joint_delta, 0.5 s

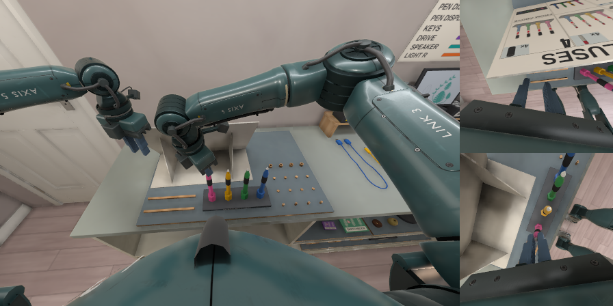R joints 102 1 -103 95 -86 88 -32, 395 38 197, 13 -19 -97, -83 -56 0, 7. L joints 107 50 -105 103 -81 86 -151, 462 239 233, 1 1 -100, -36 -93 -1, 28. Torso joints 407. Base. Head -4 46. Camera 110 -6 556, 70 -5 -71, -8 -100 0

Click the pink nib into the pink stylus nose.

R496499497500496497501513 L500500500500500500500532 B500500500 E501500
